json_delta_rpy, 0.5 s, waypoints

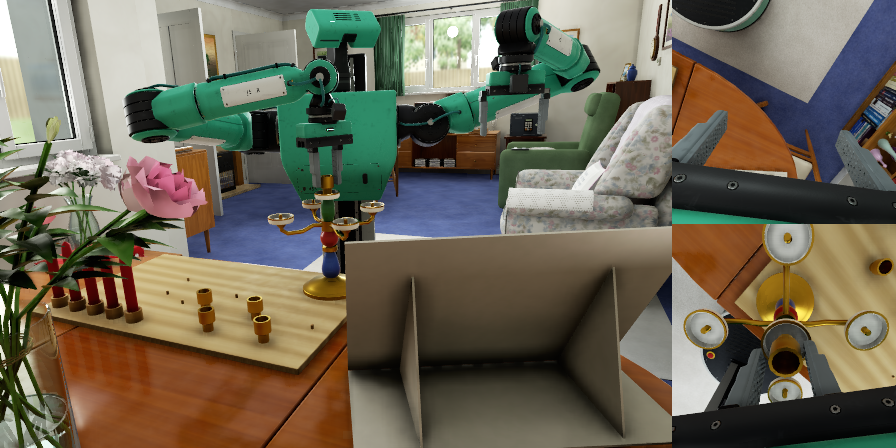R 445 7 259, 0 1 -100, 60 -80 0, 39. L 352 407 344, 0 0 -100, 0 100 0, 110. Base. Camera 1427 134 427, -96 -11 -26, -10 99 -5

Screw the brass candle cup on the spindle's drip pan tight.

{"right": {"position": {"x": 0.3, "y": -0.1, "z": -0.1}, "rotation": {"roll": -0.3, "pitch": -0.1, "yaw": 12.3}, "grip": 0.15}, "left": {"position": {"x": 0.3, "y": -0.3, "z": 0.1}}}
